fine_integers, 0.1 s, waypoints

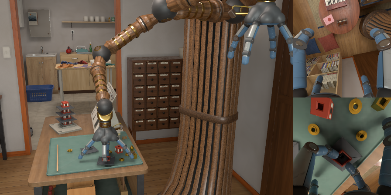R 609 -140 26, 0 0 -100, 69 72 0, 34, tips 0 -27 163, 134 0 167, 0 27 163, -135 0 167. L 473 564 607, 0 0 -100, 0 -100 0, 195, tips 0 110 179, 110 0 179, 0 -110 179, -110 0 179. Base. Camera 1467 983 721, -69 -67 -25, -70 72 1
60905,-14013,2562,-11761,-29127,64,3399,0,-2658,16305,13410,5,16654,-12,2701,16292,-13483,-7,16659,47303,56370,60666,31413,0,-19,19540,0,10977,17882,10984,0,17878,0,-10984,17878,-10984,0,17878,0,0,0

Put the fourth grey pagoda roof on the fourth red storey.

60905,-14013,5562,-11632,-29183,37,1881,0,-2071,15938,12079,5,17368,-11,1849,15794,-12171,-7,17502,47265,56389,60677,31423,0,-15,19540,0,10979,17881,10987,0,17877,0,-10987,17877,-10987,0,17877,-16,38,3
